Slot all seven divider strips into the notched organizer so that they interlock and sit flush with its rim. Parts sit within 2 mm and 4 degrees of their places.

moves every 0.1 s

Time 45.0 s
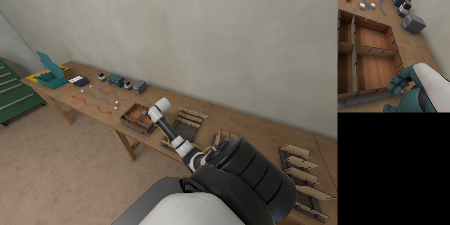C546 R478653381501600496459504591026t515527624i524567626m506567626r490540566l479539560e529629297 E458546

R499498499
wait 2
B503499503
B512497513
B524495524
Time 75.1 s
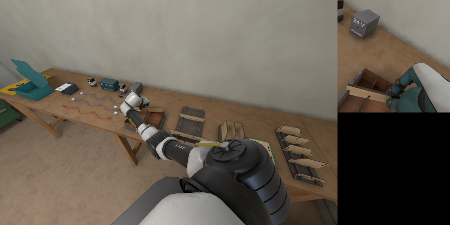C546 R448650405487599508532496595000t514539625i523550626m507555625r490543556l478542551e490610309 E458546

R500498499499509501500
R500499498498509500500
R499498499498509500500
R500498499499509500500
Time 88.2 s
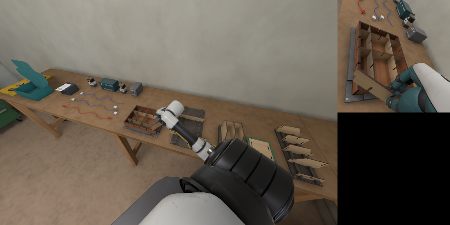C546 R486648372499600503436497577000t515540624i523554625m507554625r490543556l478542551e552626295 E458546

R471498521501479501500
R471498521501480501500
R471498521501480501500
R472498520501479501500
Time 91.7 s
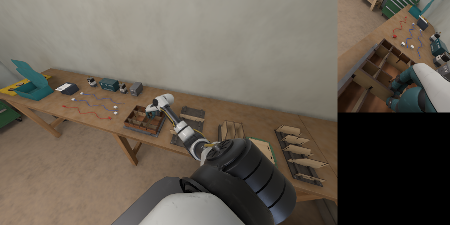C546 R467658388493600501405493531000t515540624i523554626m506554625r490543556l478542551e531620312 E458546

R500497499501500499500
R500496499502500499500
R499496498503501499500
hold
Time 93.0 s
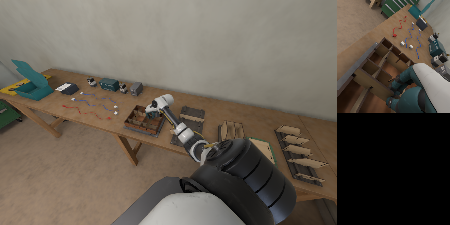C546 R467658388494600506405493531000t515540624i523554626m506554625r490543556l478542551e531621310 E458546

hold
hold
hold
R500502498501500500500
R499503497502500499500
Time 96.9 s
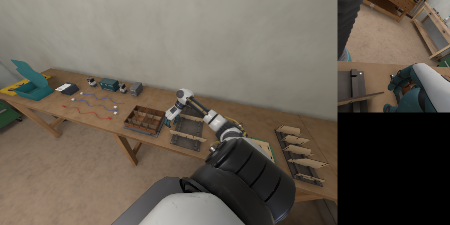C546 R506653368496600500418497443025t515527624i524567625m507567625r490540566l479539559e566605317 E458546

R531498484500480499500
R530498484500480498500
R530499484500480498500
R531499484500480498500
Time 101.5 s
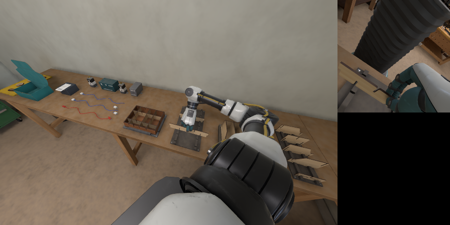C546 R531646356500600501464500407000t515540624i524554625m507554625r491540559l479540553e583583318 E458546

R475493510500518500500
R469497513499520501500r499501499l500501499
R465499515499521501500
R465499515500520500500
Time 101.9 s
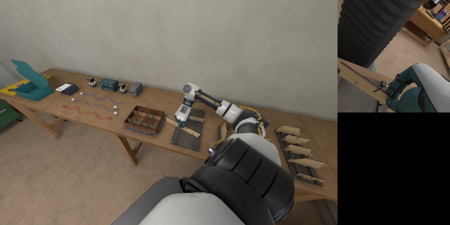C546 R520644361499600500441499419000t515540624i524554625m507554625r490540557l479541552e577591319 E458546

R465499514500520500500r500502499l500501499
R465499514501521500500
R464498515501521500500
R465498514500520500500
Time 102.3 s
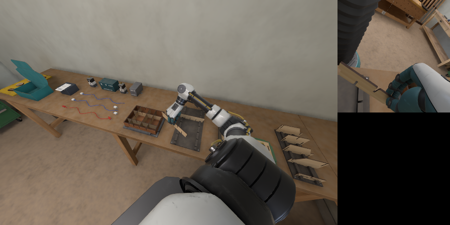C546 R508644366499600500423500436000t515540624i524554625m507554625r490542556l478542551e568600319 E458546

R464499515500520501500
R465499514501521501500
R465498514501521500500
R465498514501520500500
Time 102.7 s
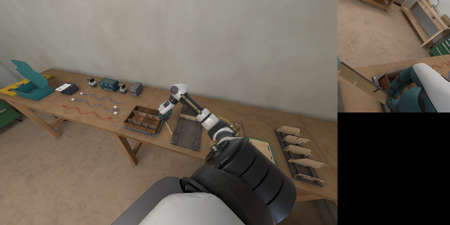C546 R494644372499600500408499461000t515540624i524554625m507554625r490542556l478542551e557608319 E458546

R464498515500520500500
R465499514500521500500
R465499514501521501500
R465499514501520501500
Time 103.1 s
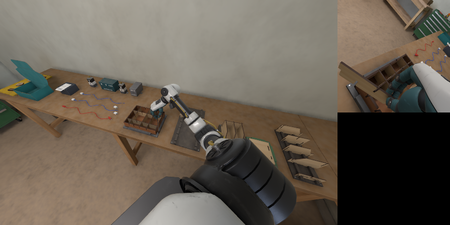C546 R478644379499600500400499493000t515540624i524554625m507554625r490542556l478542551e542614318 E458546

R465498514501520500500
R465498514501521500500
R465498514501521500500
R466498513501521500500
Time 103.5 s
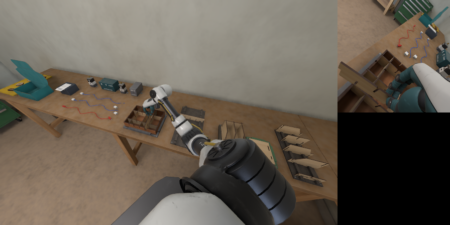C546 R464644386498600500402498521000t515540624i524554625m507554625r490542556l478542551e526617316 E458546

R468498512501520500500
R473498511501520500500
R481498508501521500500
R488499504501521500500
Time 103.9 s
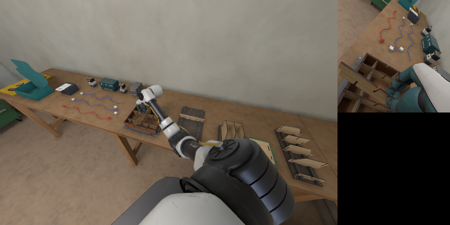C546 R454644391498600501411498545000t515540624i524554625m507554625r490542556l478542551e512617313 E458546

R494498501501520500500
R498498499501520500500
R500498498501521500500
R500499498501521500500
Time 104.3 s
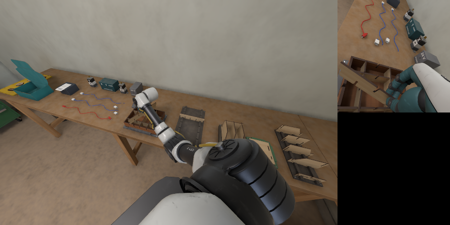C546 R452644392498600502427498568000t515540624i524554625m507554625r490542556l478542551e508619308 E458546

R500499499501521500500
R500498499500520500500
R500498498500520500500
R500498498501520500500
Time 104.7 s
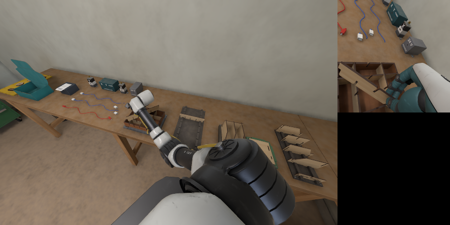C546 R452644392499600503453497588000t515540624i524554625m507554625r490542556l478542551e503620304 E458546

R499499498501520500500
R499498498501521500500
R500497499500521499500
R500498499500521499500
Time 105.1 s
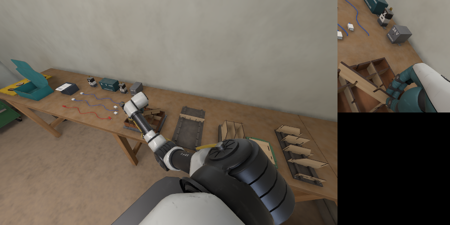C546 R452644392500600504480496598000t515540624i524554625m507554625r490542556l478542551e497620301 E458546

R500499499500520500500
R499498498501520500500
R500498498501521500500t502514495i499494498m498492496r500501499
R499498498501520500500
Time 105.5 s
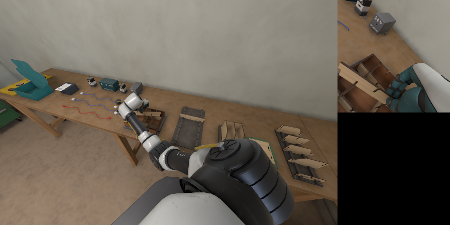C546 R452644392501600504505496600000t515540624i524554625m507554625r490542556l478542551e492617300 E458546

R500499499500519500500
R500500499500516499500
R500502499500510499500
R500504498500505500500
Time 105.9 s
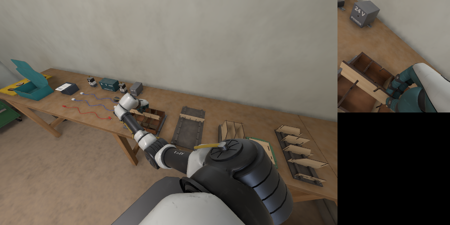C546 R452645392502600504530496595000t516540624i524554625m505553625r490543556l478542551e488614301 E458546

R500503498
R500501498
R500499499
R500499499
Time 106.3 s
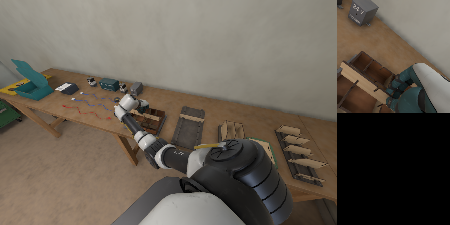C546 R452647392502600504531496595000t516540624i524554625m505553625r490543556l478542551e488614301 E458546

hold
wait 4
R501498498
hold
hold
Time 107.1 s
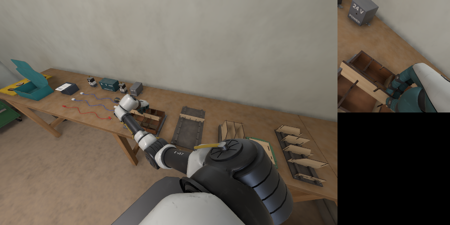C546 R452647392502600504531496595000t516540624i524554625m505553625r490543556l478542551e488614301 E458546

Rt501514495i498493497
hold
hold
R500501498501497500500
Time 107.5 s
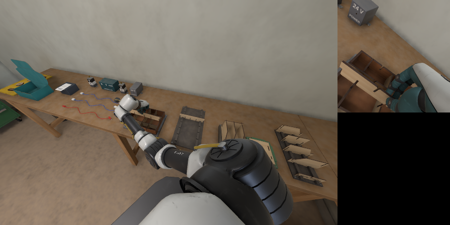C546 R452647392502600504531496595000t515540624i524554625m505553625r490543556l478542551e488614301 E458546

R500503497501495500500
R501506497501495500500
R500506498
R500507498
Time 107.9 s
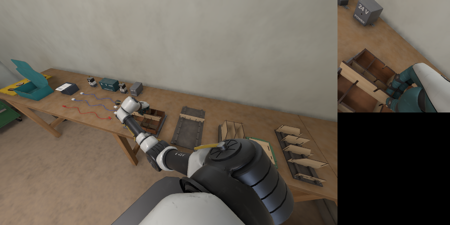C546 R452649391502600505526495596000t515540624i524554625m505553625r490543556l478542551e490616299 E458546

R500507498
R500508498
R500508499
R500508499
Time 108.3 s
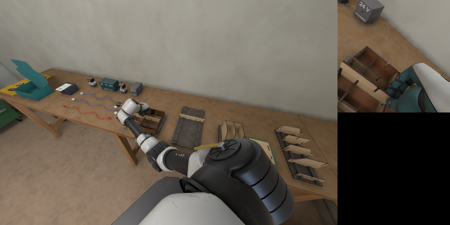C546 R452653392501600505526495596000t515540624i524554625m505553625r490543556l478542551e490617299 E458546

R500507498
R500504498
hold
hold
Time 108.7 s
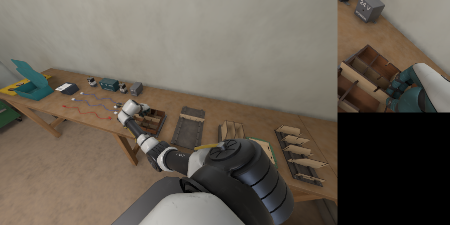C546 R452654391502600505526495596000t515540624i524554625m505553625r490543556l478542551e491617299 E458546

R499502499
R499505499
R499507499
R499508498t500514495m500493497
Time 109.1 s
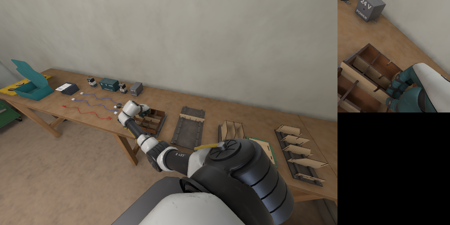C546 R452656392501600505526495596000t515540624i524554625m505553625r490543556l478542551e490617299 E458546

hold
R500504498
hold
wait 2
R500499498t500507498i499496499m500497499
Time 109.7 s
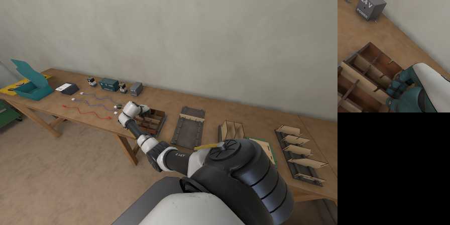C546 R452658392502600505526495596000t515540624i524554625m506553625r490543556l478542551e491617299 E458546

R500498498t500499500i500499500m500499500
Rt500498500i500502500m500502500
R500497498t500496500i500504500m500504500
R500493499500501501500i500504500m500504500
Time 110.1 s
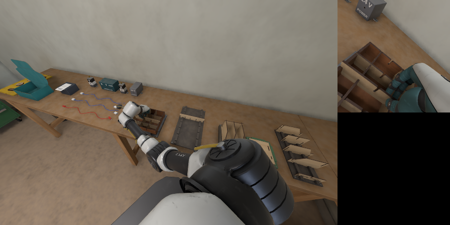C546 R452657391502600505526495596004t515537624i524556625m506555625r490543556l478542551e491617299 E458546

R500489499499501501500i500503500m500503500
R500486499497502501500t500498500m500503500r500499502l500499501
R500487499496502501500i500501500r500498506l500498505
R500490499r500499505l500499504
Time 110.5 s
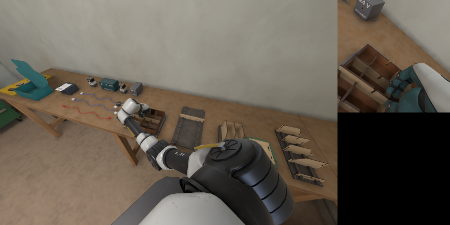C546 R452654391500600501528499596010t515534624i524559625m506559625r490542558l478540552e490616301 E458546

Ri500501500r500499503l500499503
Rr500498504l501498503
hold
Rl501499503
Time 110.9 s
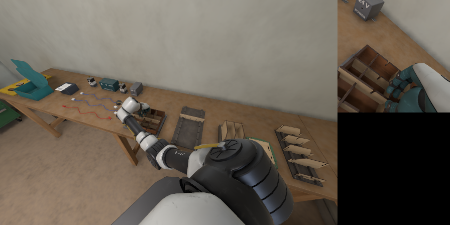C546 R452653391500600501529499596011t515534624i524560625m506560625r490539563l479538557e490615301 E458546

R500498498499501500500t500504500i500496500m501495500r500501503l500501503
R500499498497501501500l500501502
R500499498496502501500t500504500i500495500m500495500
R501499498496502501500t500504500i500495500m500495500
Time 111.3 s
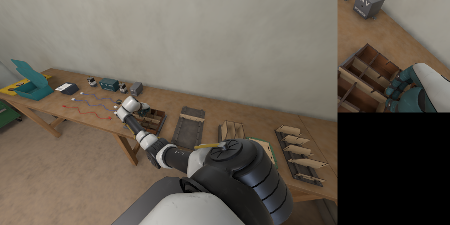C546 R452653391499600497530503595003t515537624i524556625m507555625r490540566l479539560e490615302 E458546

R500499498t500504500i500495500m500495500
R500499499t500504500i500495500
R500502499t500501499i499499499m500499499
R500504499t501509497i498495498m499495498r500500498l500500499
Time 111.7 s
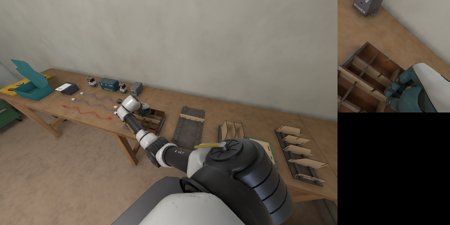C546 R452654391498600495531505595000t515541624i524551625m507551625r490540566l479539560e489614303 E458546

R500507499t501516494i498492497m499492496r500500497l501500497
R500508499t502517494i498492497m499492496
R500509498t501507498i499497499m500497499r500500497l501501497
R500509498t500502500i499499500m500499500r499500497l501500497
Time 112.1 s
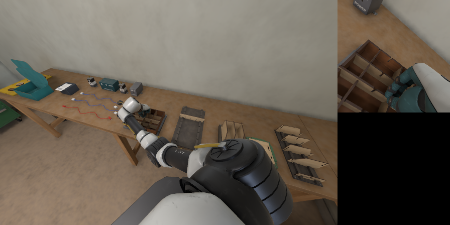C546 R452657391498600495531505595000t515543624i523550625m506549625r491540563l479539557e490614303 E458546

R500508498l500500498
R501506498m500499499r500501498l500501498
R501506498499500500500i501500500r500501499l500501499
Rt500504498r500501500l500501500
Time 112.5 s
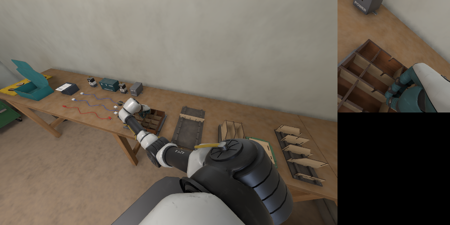C546 R452658392498600496531504595000t515541625i523549625m506549625r490541560l479540554e490614303 E458546

R500505497m499500500l500500501
Rr500500501
hold
R499501497t500500499i501505501m500504501r500500501l500500501
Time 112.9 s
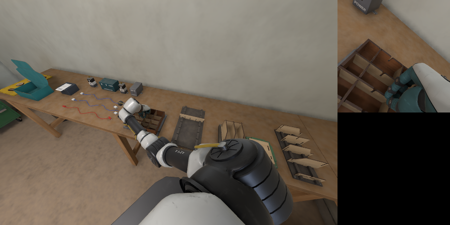C546 R452658392498600496531505595000t515541624i524549625m505549625r490541561l479540555e490614303 E458546

R499498497t500491500i502512501m501512501r500500502l500500502
R500496498t500486500i502516501m501515501l500500503
R501494498t500487501i500513501m501515501r500500502l500500502
R505491499i499509500m500510500r500500502l500500502
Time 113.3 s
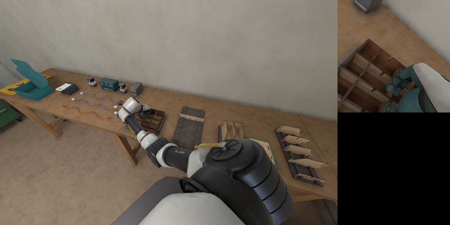C546 R452657391498600495531505595019t515529624i525563626m506564626r490541563l478540558e490614302 E458546

R510488499m500504500r500500502
R522489500501500500500i499502500m500500499
R534491501m500499500r500499501l501499501
R546495502r500499501
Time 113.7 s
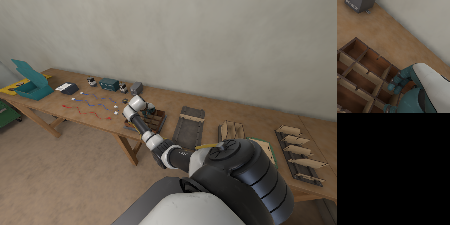C546 R462653392498600496531505595026t515526625i524567626m506567625r490540565l479539559e496618302 E458546

R552497503501500499500
R555499502
R555498502501500499500
R556497502
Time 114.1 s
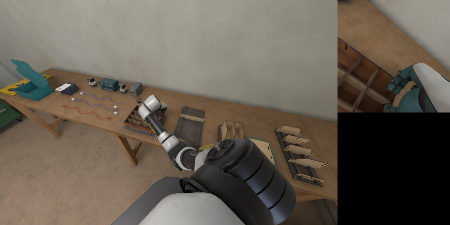C546 R484653393499600497531503595026t515526625i524567626m506567625r490540566l479539560e513624302 E458546

R556498502501500500500
R555498503
R555498503501500499500
R555498503
